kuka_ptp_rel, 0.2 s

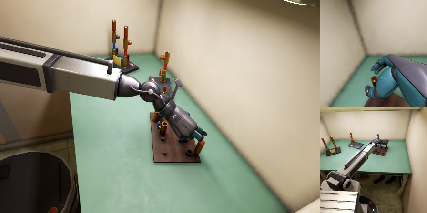R joints 24 84 159 -35 -31 105, 796 -364 148, 77 1 -64, 1 -100 -1, 44, tips 15 18 122, 23 77 123, 7 77 122, -8 31 78, -18 32 70. Torso joints 634. Base. Camera 422 -683 605, 40 66 -64, 90 -41 15

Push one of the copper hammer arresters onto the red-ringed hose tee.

PTP_REL {A1 1.65, A2 -1.69, A3 5.2, A4 -0.05, A5 2.86, A6 -0.48}
GRIP(43.6)
